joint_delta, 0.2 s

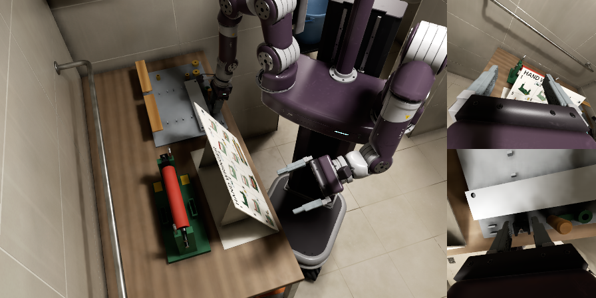R joints 109 11 88 78 103 15 13, 27 -450 43, 20 -19 -96, -70 -72 0, 43. L joints -3 1 47 118 -50 -61 -147, 445 15 344, 63 -71 -32, -63 -70 34, 94. Torso joints 806. Base. Camera 942 119 1170, -52 -31 -80, -47 88 -3

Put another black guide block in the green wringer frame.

R501503498500508500492500 L500501501499501499498500 T501 B500500500
